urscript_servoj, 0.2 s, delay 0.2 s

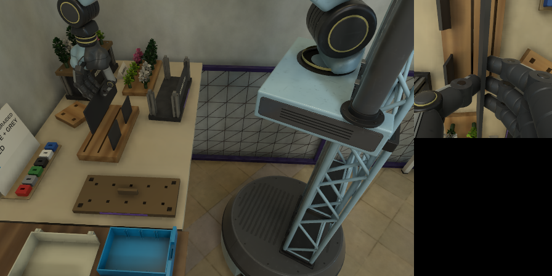R joints -29 43 -9 98 11 35 -10, 721 275 973, 7 3 -100, 91 41 8, 0, tips 0 -14 175, 30 10 177, 0 9 178, -30 9 178. Torso joints 602. Base. Camera 10 777 1521, 35 -62 -70, -87 -49 0
servoj([-0.5012, 0.7508, -0.1505, 1.7150, 0.1864, 0.6102, -0.1744])
rq_move(255)
set_thumb([0.000, -0.014, 0.175])
set_index([0.030, 0.010, 0.177])
set_middle([0.000, 0.009, 0.178])
set_ring([-0.030, 0.009, 0.178])
set_torso([0.602])
set_base([0.000, 0.000, 0.0000])

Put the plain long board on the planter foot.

servoj([-0.4073, 0.6108, -0.1484, 1.8600, 0.1710, 0.6129, -0.2597])
set_thumb([0.000, 0.004, 0.166])
set_index([0.030, 0.001, 0.173])
set_middle([0.000, -0.001, 0.174])
set_ring([-0.030, 0.001, 0.174])
set_base([0.000, 0.000, 0.0001])
